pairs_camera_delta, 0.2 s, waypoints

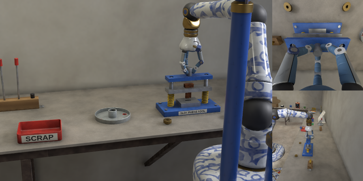R 228 -87 1763, 0 95 31, -96 -9 26, 18, tips 0 -17 145, 15 9 146, -14 9 146. Base. Camera 657, 0 -95 -32

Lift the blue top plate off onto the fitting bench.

position x=+1 y=-33 z=-13 rotation rx=+0.0 ry=+0.1 rz=+0.0 grip=+10 thumb thumb_x=+0 thumb_y=+30 thumb_z=-20 index index_x=-37 index_y=-21 index_z=-34 middle middle_x=+37 middle_y=-22 middle_z=-35 | base forward=+0 left=+0 turn_left=+0.0
